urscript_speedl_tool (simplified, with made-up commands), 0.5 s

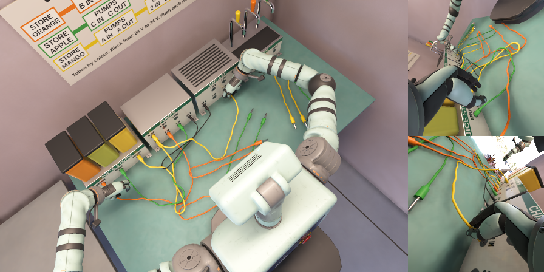R 12 1054 639, -8 99 9, -77 -1 -64, 8, tips 13 29 105, 18 48 106, 3 52 106. L -401 956 196, -7 99 10, -77 1 -64, 20, tips 12 -23 105, 18 -55 105, 3 -56 105. Base. Camera 1104, -10 92 39, 99 10 0

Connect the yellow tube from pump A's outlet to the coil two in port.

right: speedl(in_tool([-0.029, -0.001, 0.003, 0.00, 0.00, 0.00]), a=5)
right: rq_move(255)
right: set_thumb([0.014, 0.079, -0.048])
right: set_index([-0.003, -0.045, -0.029])
right: set_middle([0.002, -0.030, -0.014])
left: speedl(in_tool([0.001, 0.000, 0.000, 0.00, 0.00, 0.00]), a=5)
left: rq_move(193)
left: set_thumb([0.000, 0.000, 0.000])
left: set_index([0.000, 0.000, 0.000])
left: set_middle([0.000, 0.000, 0.000])
set_base([0.000, 0.000, 0.000])
